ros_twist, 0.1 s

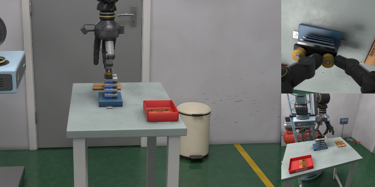R 495 126 144, 0 0 -100, -11 99 0, 19, tips 0 -22 175, 30 94 176, 0 20 177, -30 94 176. Camera 361 -1657 533, 14 95 -27, 99 -14 1

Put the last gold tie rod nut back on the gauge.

twist: {linear: {x: 0.001, y: 0.004, z: 0.009}, angular: {x: 0.00, y: 0.00, z: -1.65}}
gripper: {position: 0.004}
thumb: {thumb_x: 0.000, thumb_y: 0.000, thumb_z: 0.000}
index: {index_x: 0.000, index_y: 0.000, index_z: 0.000}
middle: {middle_x: 0.000, middle_y: 0.000, middle_z: 0.000}
ring: {ring_x: 0.000, ring_y: 0.000, ring_z: 0.000}
